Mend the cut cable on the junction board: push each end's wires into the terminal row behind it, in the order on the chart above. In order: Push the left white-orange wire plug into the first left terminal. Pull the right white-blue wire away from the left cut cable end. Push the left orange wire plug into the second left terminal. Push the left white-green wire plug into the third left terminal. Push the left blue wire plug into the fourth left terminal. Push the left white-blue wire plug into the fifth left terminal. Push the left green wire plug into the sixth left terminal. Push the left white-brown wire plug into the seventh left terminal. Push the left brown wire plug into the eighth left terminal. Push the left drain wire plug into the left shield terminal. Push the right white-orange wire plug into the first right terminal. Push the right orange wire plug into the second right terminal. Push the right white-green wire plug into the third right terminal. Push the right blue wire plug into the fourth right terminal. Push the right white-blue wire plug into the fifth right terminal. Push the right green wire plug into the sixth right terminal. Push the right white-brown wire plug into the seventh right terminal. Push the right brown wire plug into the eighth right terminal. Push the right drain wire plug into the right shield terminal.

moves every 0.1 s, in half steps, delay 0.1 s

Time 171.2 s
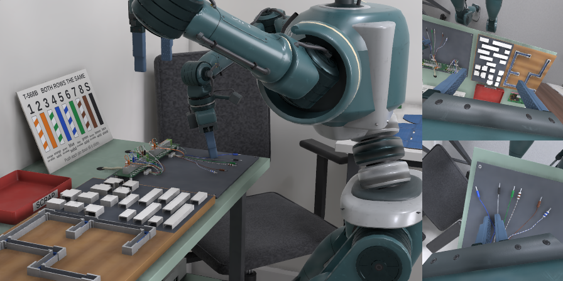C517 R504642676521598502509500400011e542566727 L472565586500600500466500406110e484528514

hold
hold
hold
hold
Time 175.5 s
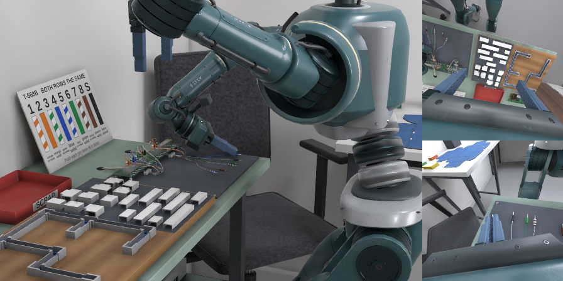C517 R518641682585553508510500401003e525573712 L472565586500600500466500406110e484528514

R485478501499496521500
R473470500496494529500
R465468502495492531500e512454516
R461468501494492534500
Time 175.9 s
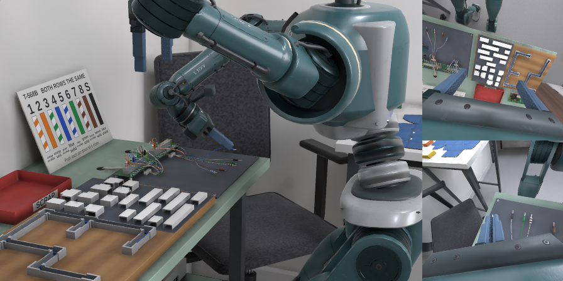C517 R514636682575566510514500401003e527568715 L472565586500600500466500406110e484528514

R458468501494492534500
R456470501493490537500
R456476501493490537500
R456482501493492535500
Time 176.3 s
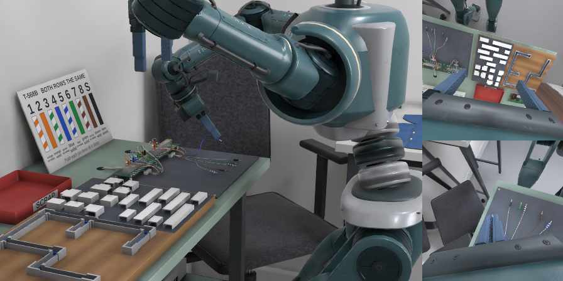C517 R505630682555583511521500402003e531560718 L472565586500600500466500406110e484528514

R455486500491492536500
R453492501489492537500
R453494501489492537500
R454494502491490536500
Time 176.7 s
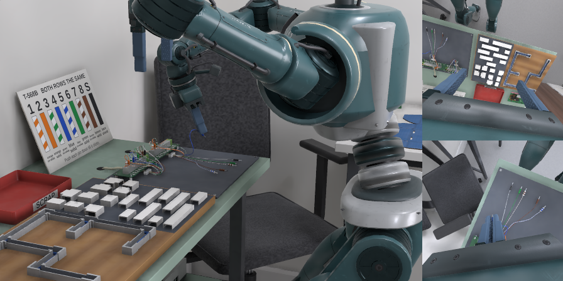C517 R495628682531595507526499404003e535557722 L472565586500600500466500406110e484528514

R454494502491490536500
R453496501490492534500
R453498499490492534500
R450502498489492532500e516504510
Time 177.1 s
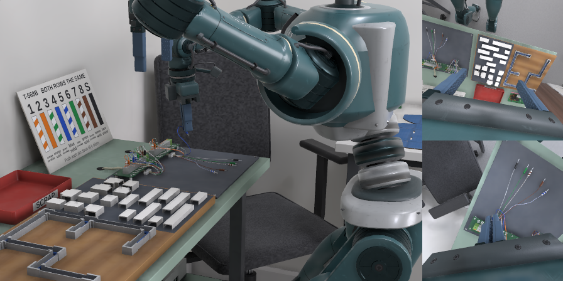C517 R486627682506600502533499405003e540557725 L472565586500600500466500406110e484528514

R446508495489492532500
R445512493488492530500
R449514492489494528500
R457510494491494522500
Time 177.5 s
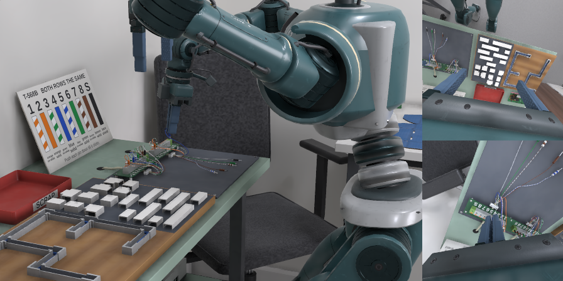C517 R475629681485599493538499408003e543559727 L472565586500600500466500406110e484528514

R471508496495496516500
R485504496
R495502498499500503500
hold
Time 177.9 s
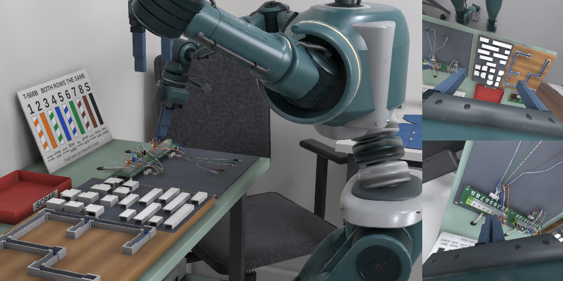C517 R470630680476596489540500408003e544561728 L472565586500600500466500406110e484528514

R500502500
hold
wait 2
R500500500496500506500
R501500502494500514500
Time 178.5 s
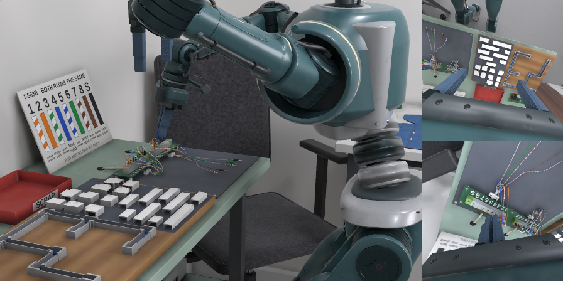C517 R470630680475596489540500408003e544561728 L472565586500600500466500406110e484528514

R504502503492500520500
R503502501492500520500
R501502502493500517500
R500500500494500514500
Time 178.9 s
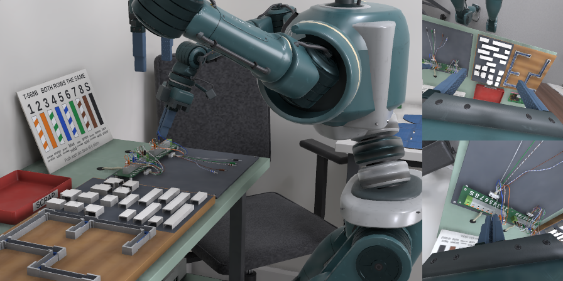C517 R470631680464592484540500408003e550563731 L472565586500600500466500406110e484528514

R500500500496500511500
hold
hold
hold
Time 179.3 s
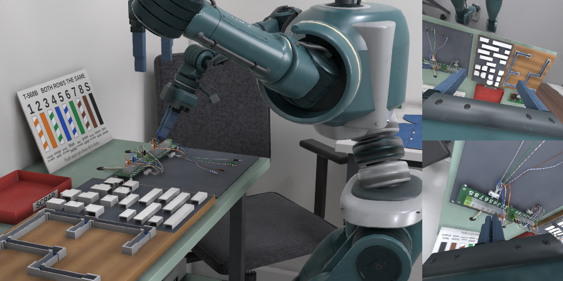C517 R470631680457589482540500408003e553565732 L472565586500600500466500406110e484528514

hold
R500504500
R500506500
R503510501
R501510502
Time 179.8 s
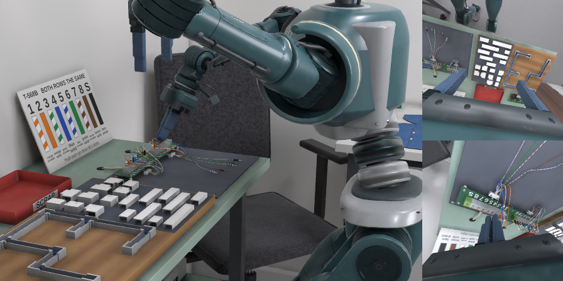C517 R470631680458589482540500408003e553565732 L472565586500600500466500406110e484528514

R500510500
R499508498
R500508500
R500508500
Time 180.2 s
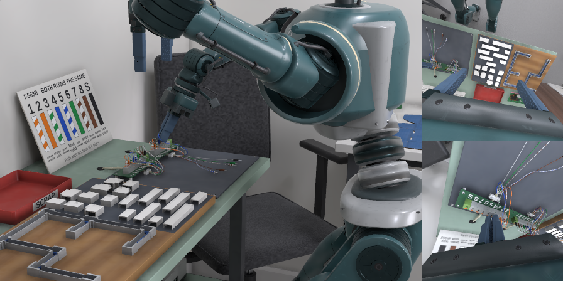C517 R470633680457589482540500408003e553566732 L472565586500600500466500406110e484528514

hold
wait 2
R501506502
R500512500
R500514500
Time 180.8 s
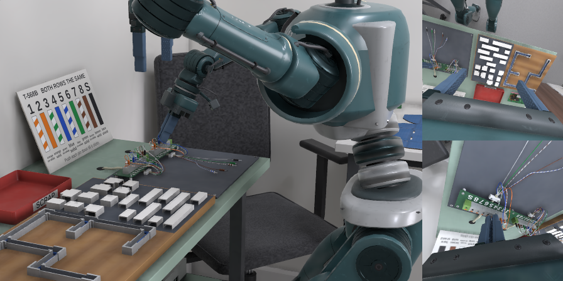C517 R470634680457588481540500408003e553566732 L472565586500600500466500406110e484528514

R500514500
R500512500
hold
R501510502499500498500
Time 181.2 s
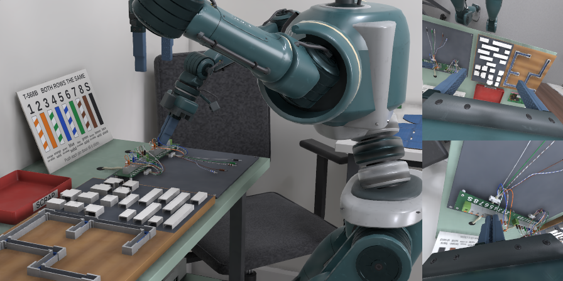C517 R470635680457588482540501408003e553567732 L473565586500600500466500406110e484528514

hold
hold
R500506500
R500502500
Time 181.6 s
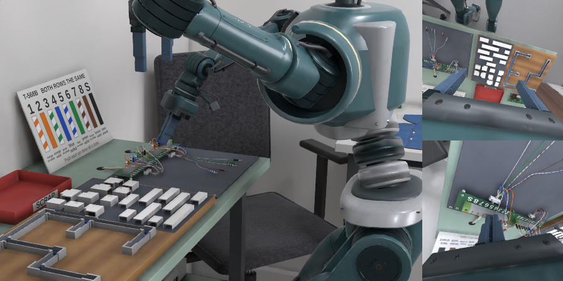C517 R470635680457588481540500408003e553567732 L472565586500600500466500406110e484528514

R500500500
R500498500
hold
R500498500500500500510
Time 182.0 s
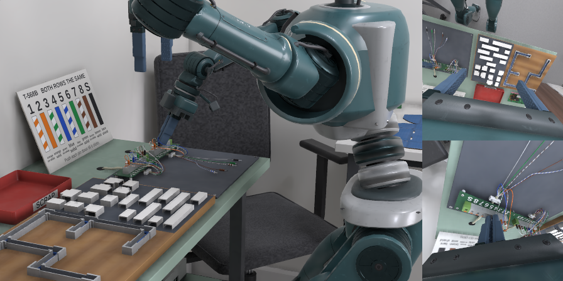C517 R470635680457588481540500408003e553567732 L472565586500600500466500406110e484528514

R500498500500500500507
hold
hold
hold
hold
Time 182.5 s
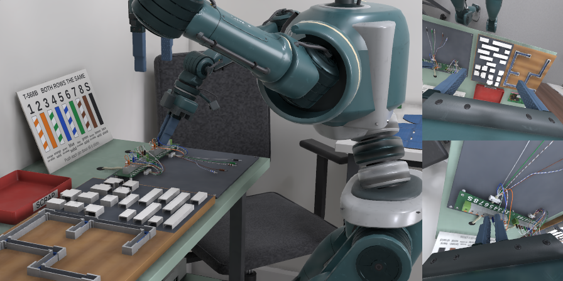C517 R470635680458589481540500408010e553567732 L472565586500600500466500406110e484528514

R505490502504506494500
R510480502505512487500
R514474497506518477500
R518476496506522472500
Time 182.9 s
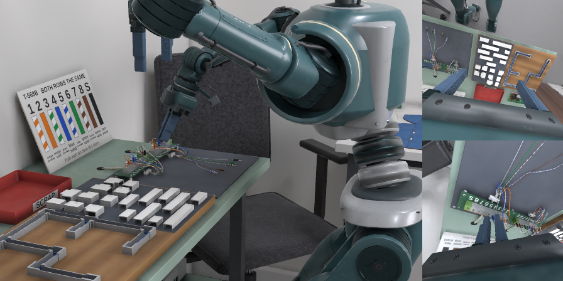C517 R471632681462591486535500406010e552565731 L472565586500600500466500406110e484528514

R519482489506522471500e461470479
R519490484503522470500
R519494480503522470500
R521496479503524470500
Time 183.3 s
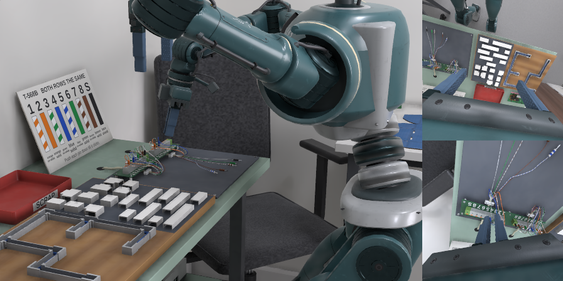C517 R475629678481598494519497402010e544560728 L472565586500600500466500406110e484528514

R520496477503524470500
R520496477503522470500
R520496477500522469500
R521496479500524469500
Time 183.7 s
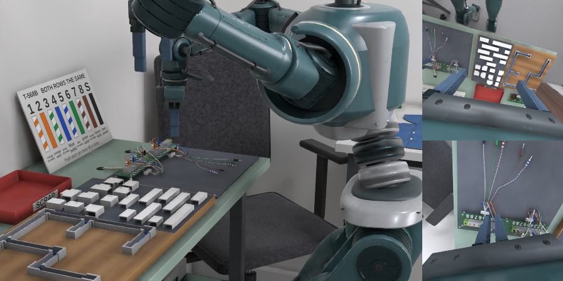C517 R479628674502600498502498400010e536558723 L472565586500600500466500406110e484528514

R519498480500524469500
R518500478499522471500
R518506478495522471500
R519510480492522470500
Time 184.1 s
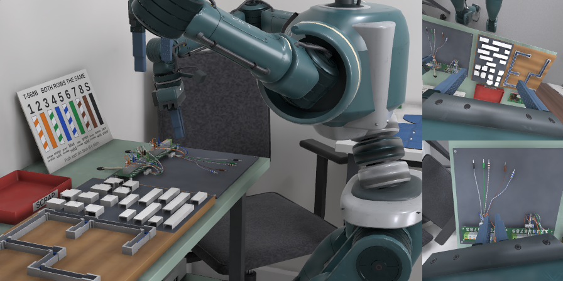C517 R483627669523597495485499401010e530559717 L472565586500600500466500406110e484528514

R519512480490522471500
R518512478489524472500
R518512478489524472500
R517512480489522472500
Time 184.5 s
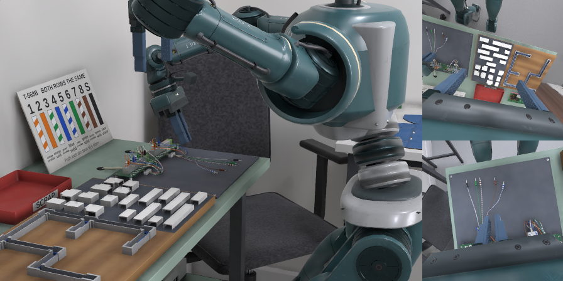C517 R487630665541590483468497405010e526563714 L472565586500600500466500406110e484528514

R517512480489522472500
R518514478490524471500
R516514479489524472500
R517514480487522473500
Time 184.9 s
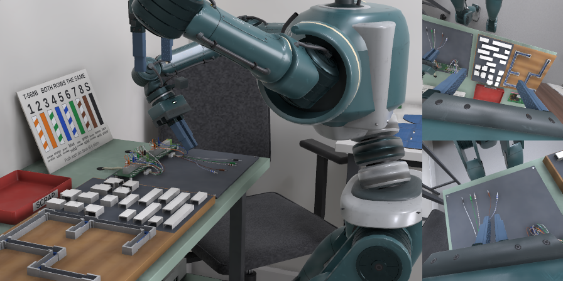C517 R491632660554578469452499412010e525569712 L472565586500600500466500406110e484528514

R518516482485522474500
R515518481483522475500e506530499
R513516485486520480500
R508512489488514486500
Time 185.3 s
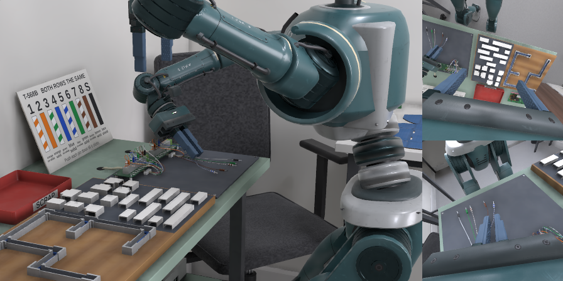C517 R494636657561563452439500421010e525576712 L472565586500600500466500406110e484528514

R505506493493510490500
R503504496
hold
hold
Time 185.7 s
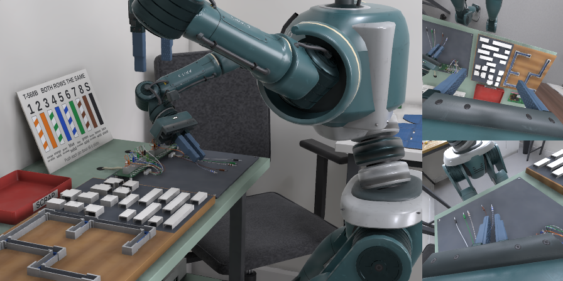C517 R495637655562557446434500425010e526579712 L472565586500600500466500406110e484528514

hold
R511504490497500499500
R522506480496498495500
R530510474495498494500
R529512472495498494500
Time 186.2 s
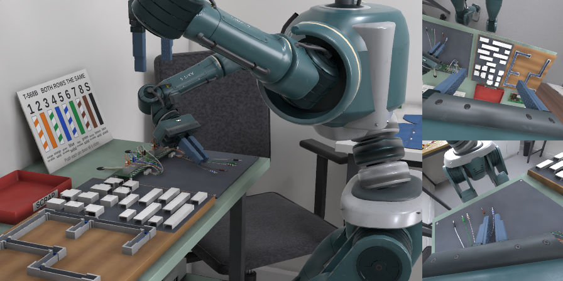C517 R498638653563555445435500424010e527580712 L472565586500600500466500406110e484528514

R524514477496500495500
R517512485496500497500
R510510493
R505510496
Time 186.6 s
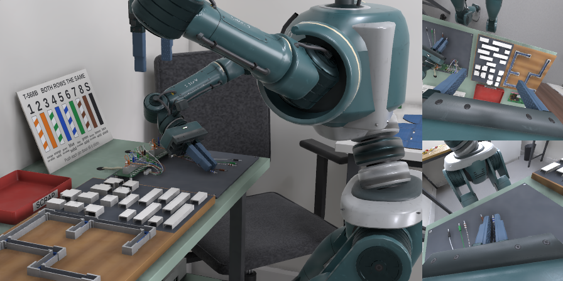C517 R503640649565552444435500424010e528583712 L472565586500600500466500406110e484528514

hold
R500504500
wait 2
R500504500500500500489
hold
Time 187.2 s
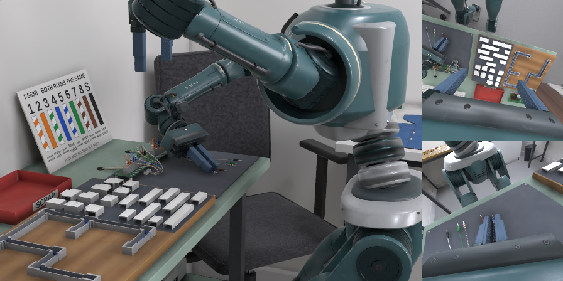C517 R503641649565551444435500424011e528584712 L472565586500600500466500406110e484528514

hold
hold
R498500501504496505500
R496492506507492510500
